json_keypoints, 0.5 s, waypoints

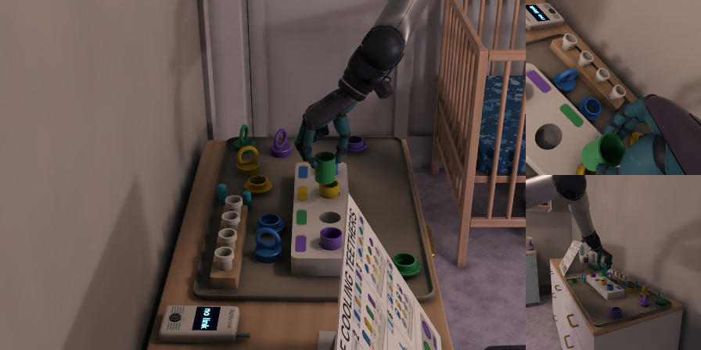R 572 44 138, -1 0 -100, 99 17 -1, 32, tips 15 22 124, 24 69 125, 6 69 125, -11 43 56, -22 42 51. Base. Camera 665 1368 839, 2 -87 -48, -100 0 -4
{"arm": {"points": [572.3, 43.8, 258.3, 545.9, 39.4, 138.4, 597.3, 48.0, 138.1], "thumb": [14.9, 22.0, 124.2], "index": [23.8, 69.3, 125.4], "middle": [5.7, 69.0, 125.1], "ring": [-10.6, 42.6, 55.8], "little": [-22.2, 41.8, 50.7]}, "base": [0.0, 0.0, 0.000]}

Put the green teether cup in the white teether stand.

{"arm": {"points": [567.3, 111.0, 231.4, 548.5, 107.4, 111.5, 585.7, 113.8, 111.4], "thumb": [16.8, 42.7, 119.2], "index": [22.4, 58.1, 122.8], "middle": [5.4, 58.9, 121.3], "ring": [-10.8, 42.8, 55.6], "little": [-21.4, 41.8, 51.4]}, "base": [-0.1, 0.1, 0.000]}
